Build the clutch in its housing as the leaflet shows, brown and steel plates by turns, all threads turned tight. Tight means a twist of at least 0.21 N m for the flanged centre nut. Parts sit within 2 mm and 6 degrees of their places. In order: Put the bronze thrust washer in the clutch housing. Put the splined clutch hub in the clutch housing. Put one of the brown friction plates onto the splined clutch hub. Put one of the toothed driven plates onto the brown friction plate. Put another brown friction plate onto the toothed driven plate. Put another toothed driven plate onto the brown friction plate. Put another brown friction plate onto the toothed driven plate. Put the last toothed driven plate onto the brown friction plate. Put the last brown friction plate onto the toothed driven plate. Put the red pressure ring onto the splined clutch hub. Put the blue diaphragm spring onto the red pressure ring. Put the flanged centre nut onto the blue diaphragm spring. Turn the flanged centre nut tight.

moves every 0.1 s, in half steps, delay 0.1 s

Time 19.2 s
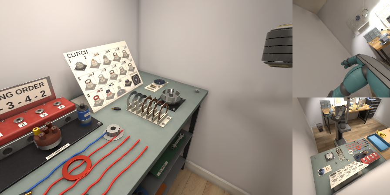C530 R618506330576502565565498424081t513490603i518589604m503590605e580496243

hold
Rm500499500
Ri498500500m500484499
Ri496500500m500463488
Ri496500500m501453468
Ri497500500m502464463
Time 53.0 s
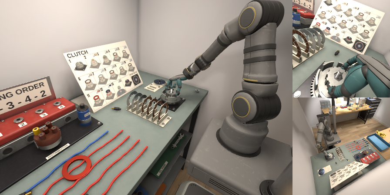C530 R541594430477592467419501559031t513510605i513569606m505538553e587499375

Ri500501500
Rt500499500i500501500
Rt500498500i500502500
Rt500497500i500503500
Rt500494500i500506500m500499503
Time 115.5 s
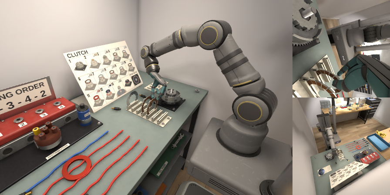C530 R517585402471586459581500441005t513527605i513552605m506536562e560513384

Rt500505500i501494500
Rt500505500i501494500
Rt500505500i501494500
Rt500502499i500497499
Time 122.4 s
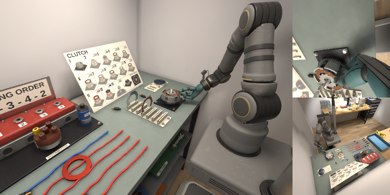C530 R553593428400504509503600493000t513534604i514545605m506537554e588500378

R500498502t501506498i501494498
R500496504t500502499i500498499
R500494504t500499500i500501500
R500492502t500499500i500501500
R500492502t500498500i500502500
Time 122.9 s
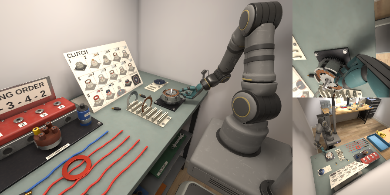C530 R553592429400504509504600493000t512533604i514546606m506537554e588500378

R500492502t501498500i500502500
R506494502t500495500i499506500m500500501
R516496499m500498503
R522498498m500499506
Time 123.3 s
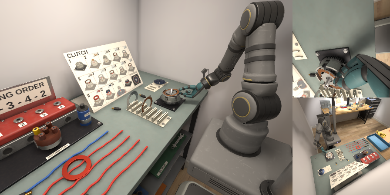C530 R553591429400504509504600493000t513530605i513549606m506537554e589500377

R522498498t500498500
R516492499506496498500
R508484499512488495500m500500502
R500472502520478493500m500500502
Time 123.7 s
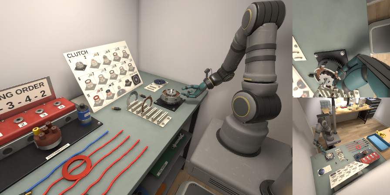C530 R557590428400504508504600494005t512527605i513553606m506536559e590500377

R494462502527470490500
R484454501535462487500m499500502
R472450500543454485500
R458454497547450485500
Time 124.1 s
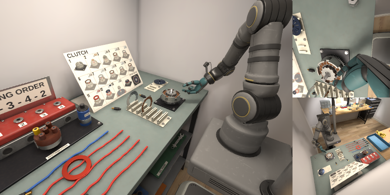C530 R557584428401510493509599511005t512527604i513553606m506536561e590498372

R448460496547448485500m500501500
R435468493547448485500
R427472493549448484500
R419476492549448484500
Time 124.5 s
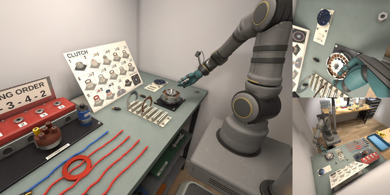C530 R548577426409526467510590543006t512527604i513553606m505537562e590496365

R413478488549448482500
R407482487549448482500
R403484485549448484500
R401486485547448485500
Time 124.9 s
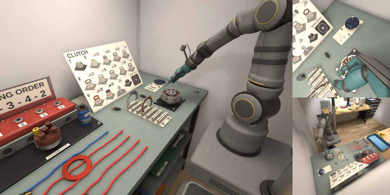C530 R535574424425545452502574567006t512527604i513553606m505537562e588495361

R401486485547448485500
R403486483547450485500
R405486483549450484500
R407486483549448484500
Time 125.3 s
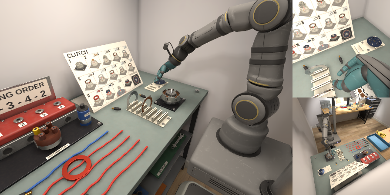C530 R516572421450570448480549585006t512527604i513553606m505537562e585496362

R411488482549448484500
R419492484549448484500
R427496483547448485500
R437500486547448485500
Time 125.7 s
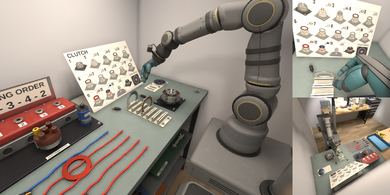C530 R502571418471586458458528586006t512526604i513553606m505537562e580497363

R447504488547450485500
R459510489545454487500
R471512490541458487500
R483512493531466490500
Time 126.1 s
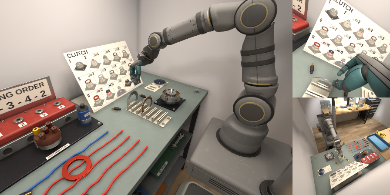C530 R491572416493598483431507572006t512526604i513553606m505537562e575498364

R492510497524474492500
R496506500514486495500
R498502500506494498500
hold
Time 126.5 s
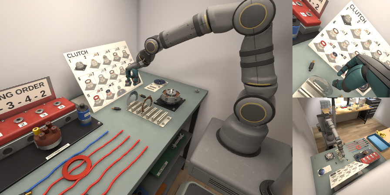C530 R489574415500600499419500559006t512526604i513553606m505537562e574498364

hold
R502500502
hold
R502512502
R506534502500500502500
R508548499
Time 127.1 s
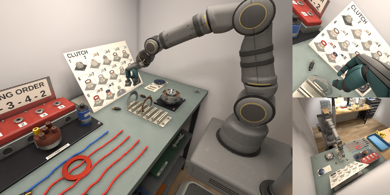C530 R489574415500600500419500559006t512526604i513553606m505537562e574498364

R506546500
R502536500
R500530502
R502522502
